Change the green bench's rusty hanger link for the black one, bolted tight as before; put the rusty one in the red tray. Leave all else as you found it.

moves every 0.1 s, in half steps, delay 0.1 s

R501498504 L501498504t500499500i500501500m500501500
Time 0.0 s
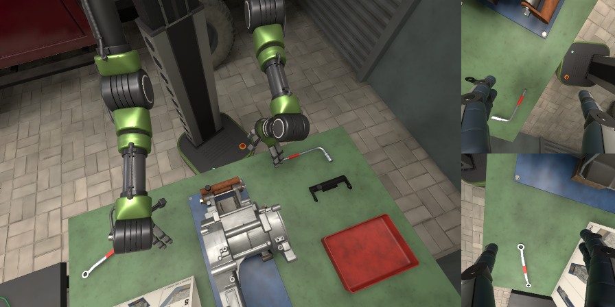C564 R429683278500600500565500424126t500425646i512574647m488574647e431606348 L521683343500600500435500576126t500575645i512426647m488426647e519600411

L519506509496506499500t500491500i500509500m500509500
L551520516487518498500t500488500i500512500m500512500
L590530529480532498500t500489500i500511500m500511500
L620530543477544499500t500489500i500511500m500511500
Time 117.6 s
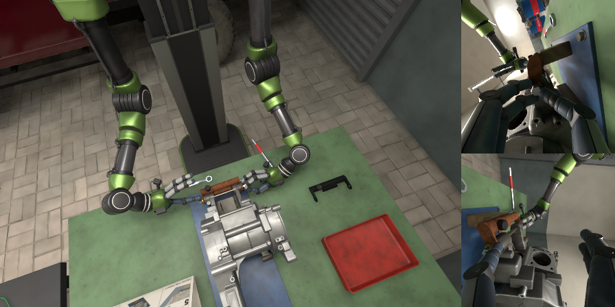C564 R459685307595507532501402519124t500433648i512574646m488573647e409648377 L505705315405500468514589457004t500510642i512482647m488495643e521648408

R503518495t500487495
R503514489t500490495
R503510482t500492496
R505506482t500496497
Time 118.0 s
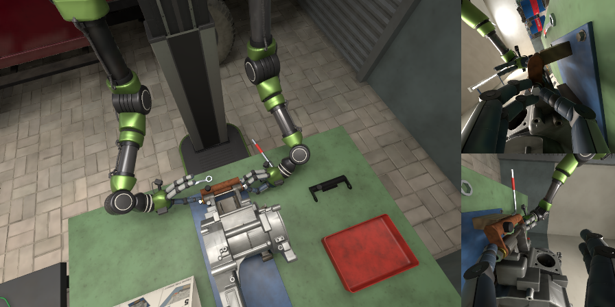C564 R459688307594506532501401517126t500422645i512574646m488573647e409648376 L504705315405500468514589457004t500510642i512482647m488495643e521648408

R505500484t500500499
R506496486t500503501
R504492486t500504502
R503488489t500504502
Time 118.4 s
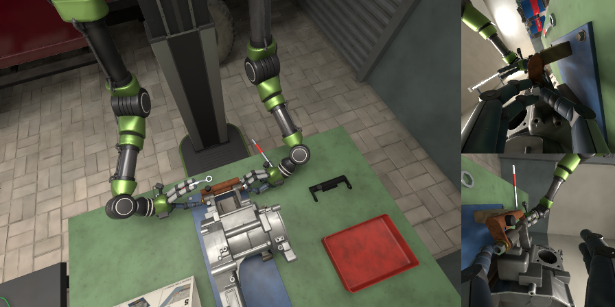C564 R460689303595507532501402518126t500419642i512574646m488573647e409648373 L504705315405500468514589458004t500510642i512482647m488495643e521648408

R502484493t500505503
R503482495t500506503
R504486492t500508504
R503492491t500510504
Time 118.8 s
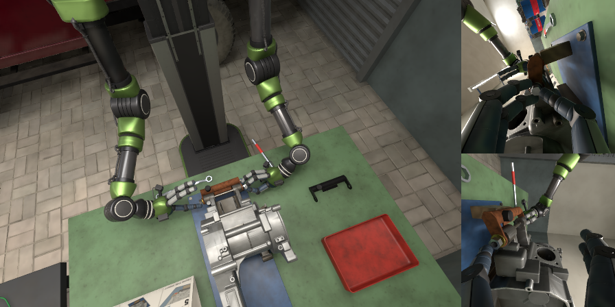C564 R460687301595507532501402518126t500418642i512574646m488573647e409648372 L505705315405500468514589458004t500510642i512482647m488495643e521648408

R501508489t500510504
R498520492t500508504
R495528504t500505502
R492526515t500500501
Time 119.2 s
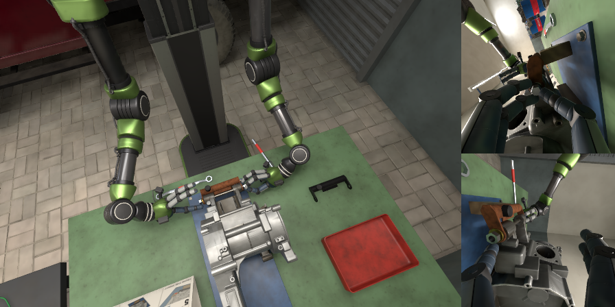C564 R461688299594507532501402519126t500428646i512574646m488573647e409647369 L505705315405500468514589458004t500510642i512482647m488495643e521648408

R489520526t500497499
R489514531t500496498
R491508526
hold
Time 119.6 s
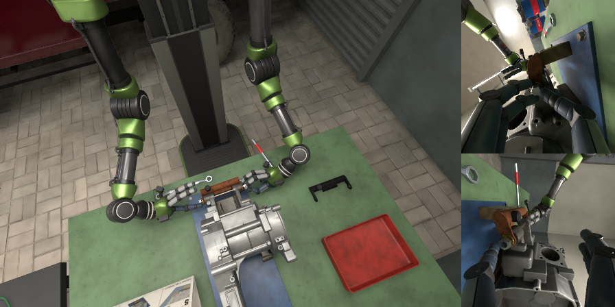C564 R459692302595507532501402518126t500427647i512574646m488573647e409648371 L504705315405500468514589458004t500510642i512482647m488495643e521648408

hold
hold
hold
hold
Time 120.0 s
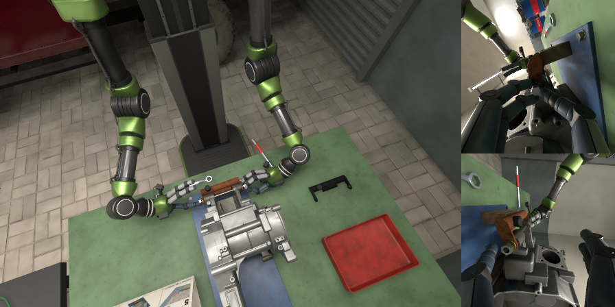C564 R459692304595507532501402518126t500425645i512574646m488573647e409648373 L504705315405500468514589458004t500510642i512482647m488495643e521648408

hold
R499498503
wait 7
R501494502
R503488503
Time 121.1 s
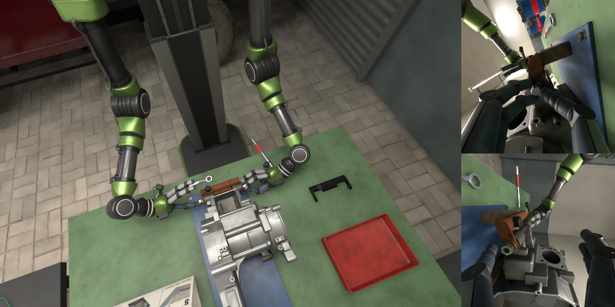C564 R459692304595507532501402518126t500425645i512574646m488573647e409648373 L504705315405500468514589458004t500510642i512482647m488495643e521648408

R503484503
R503484503
R504486499
R504486492
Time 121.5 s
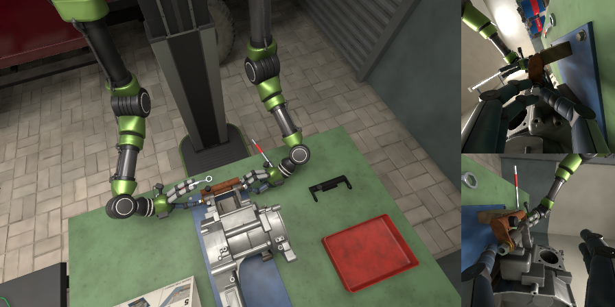C564 R459690304595507532501402518126t500424645i512574646m488573647e409648374 L504705315405500468514589458004t500510642i512482647m488495643e521648408

R505484488
R503484489t500503502
R503482491t500505503
R503480495t500507503
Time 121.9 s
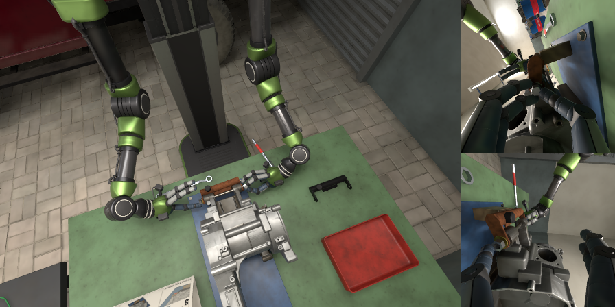C564 R460688302595507532501402518126t500420643i512574646m488573647e409648372 L505705315405500468514589458004t500510642i512482647m488495643e521648408

R502478499t500508504
R499478504t500509504
R497482511t500510504
R495484518t500511504
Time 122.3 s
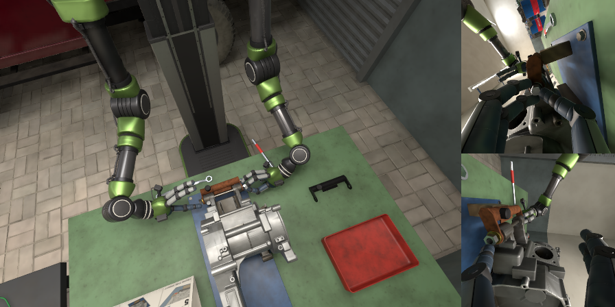C564 R460685301595507532501402519126t500421644i512574646m488573647e409648372 L505705315405500468514590458004t500510642i512481647m488496642e521648408

R494488523t500510504
R495492525
R494498529
R494502529t500503501
